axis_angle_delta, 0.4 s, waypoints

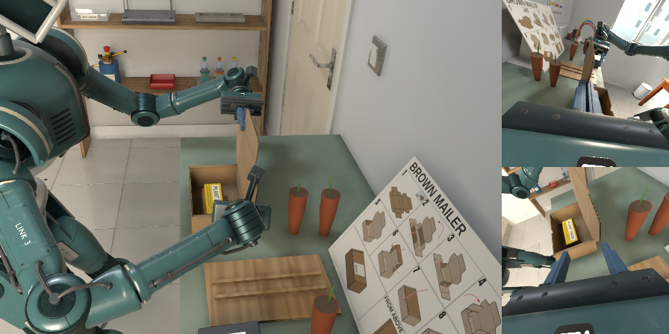R 491 -188 995, 10 83 -55, 99 -15 -5, 60. L 534 83 1051, -1 -98 -17, -100 -1 9, 2. Base. Camera 381 -936 1609, 14 82 -55, 99 -14 5

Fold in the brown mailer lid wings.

right position: 8.0 -0.5 -0.2; rotation: 0.68 0.04 -0.73 10.2
left position: 0.0 0.0 0.0; rotation: 0.92 -0.27 0.29 0.8; gripper: 0.0
base: 0.0 0.0 0.0
